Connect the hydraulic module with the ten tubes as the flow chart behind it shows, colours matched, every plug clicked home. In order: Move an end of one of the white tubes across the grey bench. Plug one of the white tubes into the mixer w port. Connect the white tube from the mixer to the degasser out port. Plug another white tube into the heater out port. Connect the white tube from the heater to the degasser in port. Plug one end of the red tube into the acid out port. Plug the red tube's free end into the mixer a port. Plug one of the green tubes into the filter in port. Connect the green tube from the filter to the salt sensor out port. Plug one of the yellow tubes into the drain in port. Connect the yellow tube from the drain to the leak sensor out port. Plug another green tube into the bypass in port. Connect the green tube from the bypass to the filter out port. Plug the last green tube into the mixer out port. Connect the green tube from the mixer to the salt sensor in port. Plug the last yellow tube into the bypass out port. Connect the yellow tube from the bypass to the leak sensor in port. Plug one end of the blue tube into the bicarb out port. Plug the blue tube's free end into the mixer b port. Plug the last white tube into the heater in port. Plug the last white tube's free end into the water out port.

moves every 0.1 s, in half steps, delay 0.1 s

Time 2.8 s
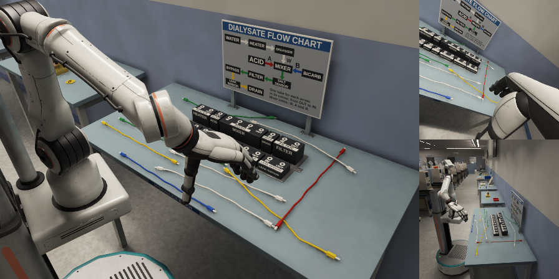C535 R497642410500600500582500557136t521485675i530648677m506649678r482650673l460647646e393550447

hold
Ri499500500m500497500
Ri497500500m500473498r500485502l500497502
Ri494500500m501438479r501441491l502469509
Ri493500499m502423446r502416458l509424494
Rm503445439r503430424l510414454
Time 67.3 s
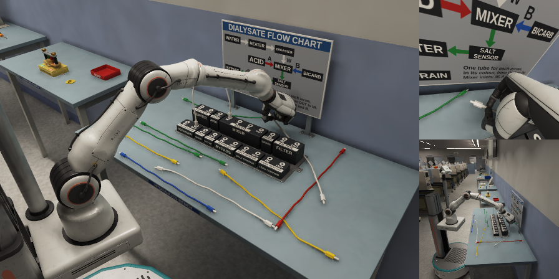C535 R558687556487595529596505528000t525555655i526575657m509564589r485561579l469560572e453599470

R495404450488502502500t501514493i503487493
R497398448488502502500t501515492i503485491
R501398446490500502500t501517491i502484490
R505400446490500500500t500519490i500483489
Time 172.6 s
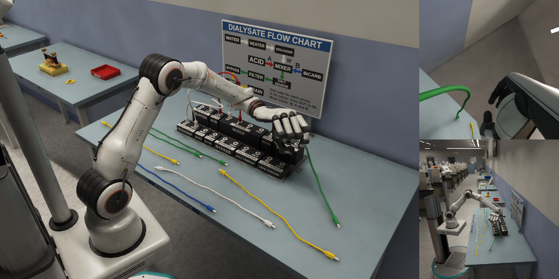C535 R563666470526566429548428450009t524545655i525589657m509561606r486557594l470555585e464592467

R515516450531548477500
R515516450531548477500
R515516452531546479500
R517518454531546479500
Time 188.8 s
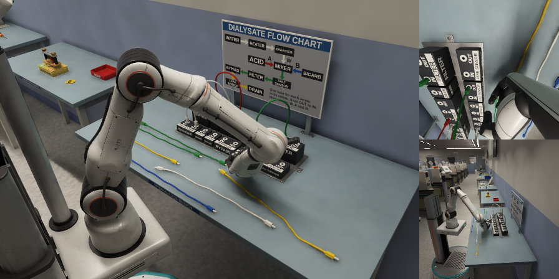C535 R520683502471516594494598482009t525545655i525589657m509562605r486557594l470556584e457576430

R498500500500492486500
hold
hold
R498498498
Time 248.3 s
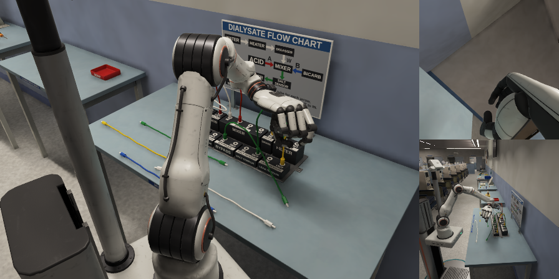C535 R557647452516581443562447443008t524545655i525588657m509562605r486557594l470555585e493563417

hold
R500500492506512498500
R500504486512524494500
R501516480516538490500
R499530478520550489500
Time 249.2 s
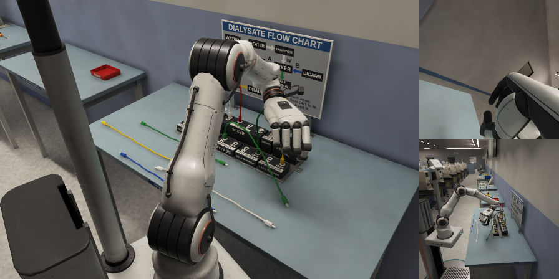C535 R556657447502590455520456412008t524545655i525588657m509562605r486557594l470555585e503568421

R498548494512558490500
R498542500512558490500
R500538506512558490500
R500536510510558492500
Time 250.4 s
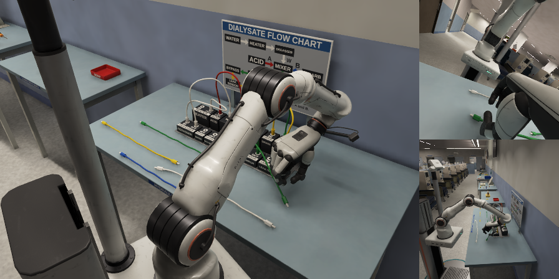C535 R555689458480596482413474458008t524545655i525588657m509562605r486557594l470555585e530587424

R494520504
hold
hold
hold
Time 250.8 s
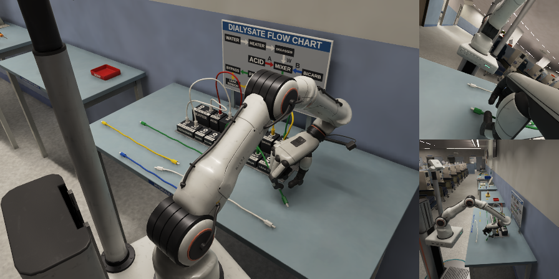C535 R554694460480597485411475462008t524545655i525588657m509562605r486557594l470555585e531589425

R496508500
R492518504500498500500
R488526506500496500500
R488528506
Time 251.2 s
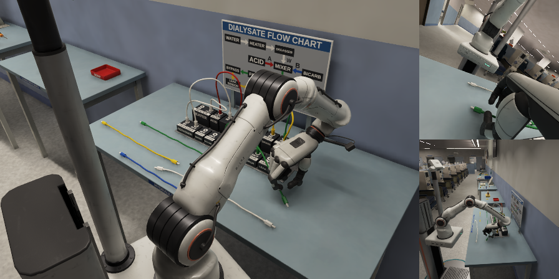C535 R553696461480597485411475461008t524545655i525588657m509562605r486557594l470555585e531590426

R490526504
R492520502502500500500
R494514500
R496508500
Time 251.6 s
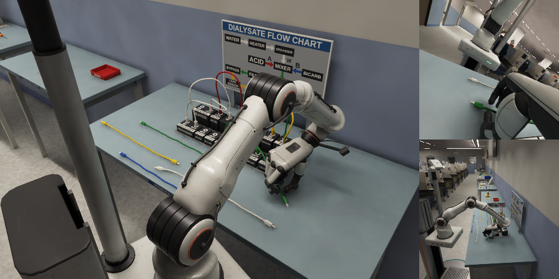C535 R551702462480597485412475460008t524545655i525588657m509562605r486557594l470555585e531592428

hold
hold
hold
R500500496t500504500i500495500
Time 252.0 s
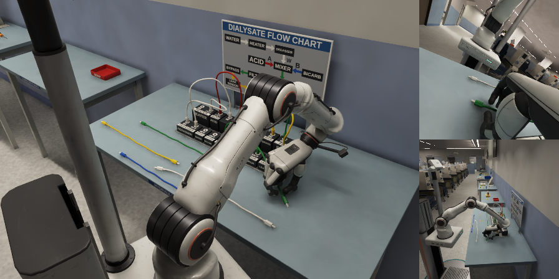C535 R551704463480597485412476460008t524545655i525588657m509562605r486557594l470555585e531593428

hold
R500500498t500504500i501495500
Rt500503500i501495500
Rt500503500i501495500
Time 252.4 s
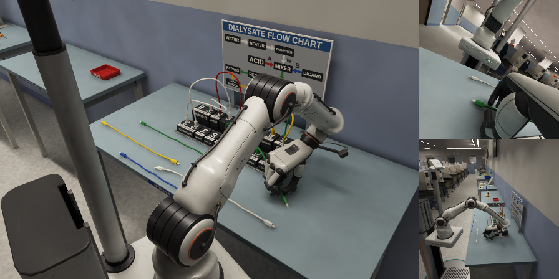C535 R551704463480597485412476460002t524549655i526583657m509562605r486557594l470555585e532593428

Rt500503500i500495500
Rt500504500i500495500
Rt500504500i500495500
Rt500504500i501494499
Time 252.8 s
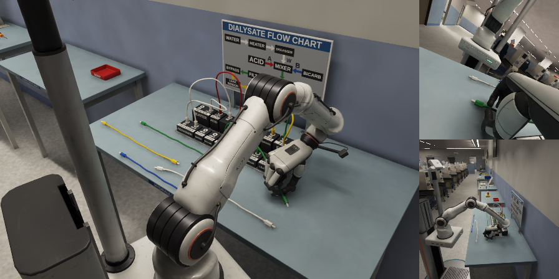C535 R551704463480597485412476460000t524552655i526578658m509562605r486557594l470555585e532593428

Rt500505499i501494498
R500492498t501504497i501495497
R500482498t501511494i502489493m500500497r500501497l500501497
R500468498t502518490i503483489m500499495r500500496l501500496
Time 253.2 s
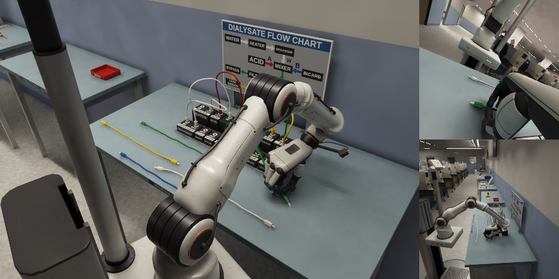C535 R551703463480597485412476460000t525553655i526576658m509562605r486557594l470555585e531593428

R498460498t502520490i504481489r500500496l501501496
R498456496t502519490i503481489m500500495r500500496l501501496
R500460496m500500495r500500496l501501496
R500476498r499500496
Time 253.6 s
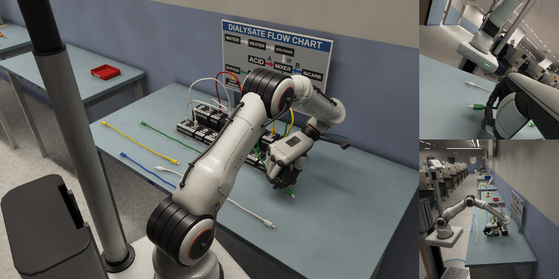C535 R551695462480597485412476460000t525555655i527575657m509561599r486557588l470557579e530589426

Rm500500496r499501496l500501497
Rm500500496r500501496l500501497
Rm500500496r500501496l500501497
Rm500501496r500501497l500501497
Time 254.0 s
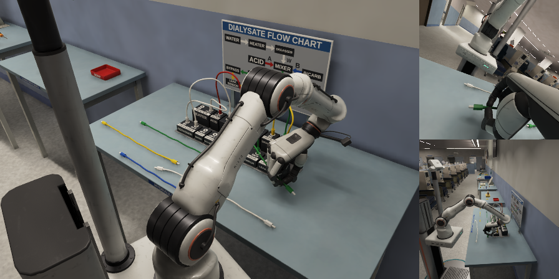C535 R551693463480597485412476460000t525555655i527575657m509561593r486558583l470558575e529588426

R500496498r499501497
R506482502508500500500m500502498r499502498l500501498
R512462508516502500500m500502498l500501499
R522440519526506503500r500502499
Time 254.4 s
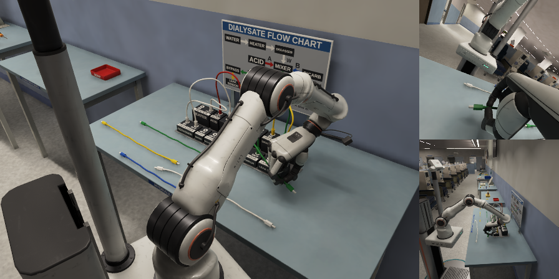C535 R552691464480597489412477459000t525555655i527575657m509563590r486559580l469559572e529587425

R529424529532508505500r500502499
R535412537538508505500
R539406545542508505500
R539406551544510507500
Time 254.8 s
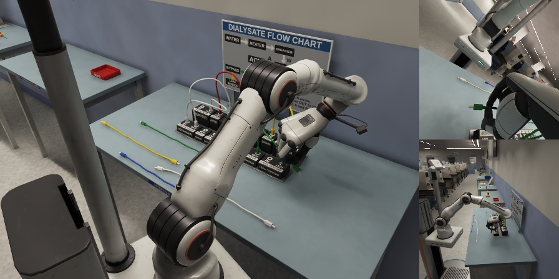C535 R558673472477596515410485459000t525555655i527575657m509564589r486561579l469560572e529580418

R541410555544510507500
R540412559544510507500
R540416561544510507500
R544426567544510509500
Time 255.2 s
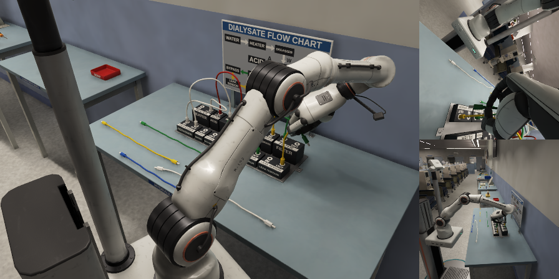C535 R567653487474585546408493462000t525555655i527575657m509564589r486561579l469560572e531579413

R546438575546510513500
R538456583550510519500
R524472585551512525500
R494494570547510531500
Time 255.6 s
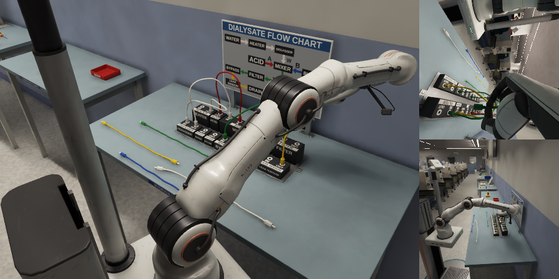C535 R575640505469562572406493466000t525555655i527575657m509564589r486561579l469560572e539589415

R467516553543508535500
R469560529529504525500
R486600510
R496614500
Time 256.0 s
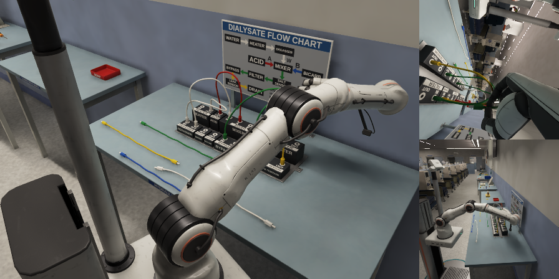C535 R571646516462536585407483466000t525555655i527575657m509564589r486561579l469560572e543596418

R496602498500502500500
R496580496
R498556496
R500536496
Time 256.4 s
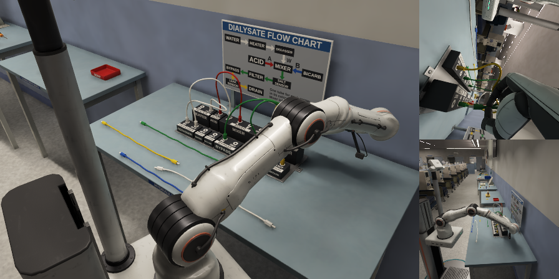C535 R571667516463535586407482467000t525555655i527575657m509564589r486561579l469560572e547605420

R500518498
R498506498
hold
hold
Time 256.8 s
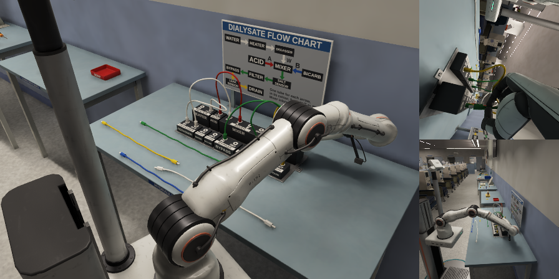C535 R571671516463535586407483467000t525555655i527575657m509564589r486561579l469560572e548608420

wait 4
R498498498
hold
hold
R504502500498500510500
R510504504496500518500
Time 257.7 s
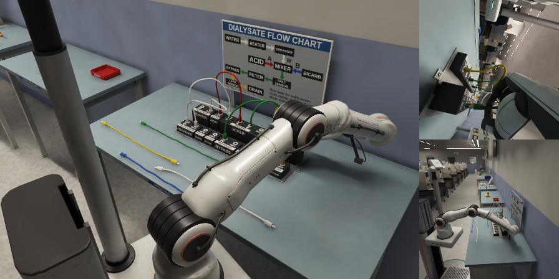C535 R571670516463536586407483467000t525555655i527575657m509564589r486561579l469560572e548607420

R512508504495500522500
R510508504495502522500
R506512500498502514500
R502514500
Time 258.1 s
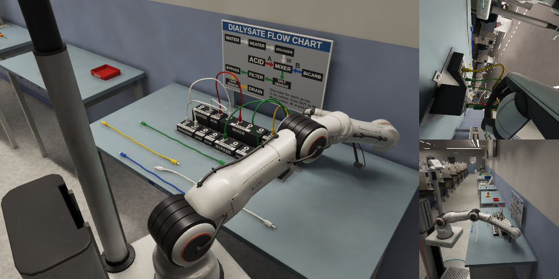C535 R573672517458534584411468468000t525555655i527575657m509564589r486561579l469560572e551619422

R498516498
R498514498
R500508498
hold
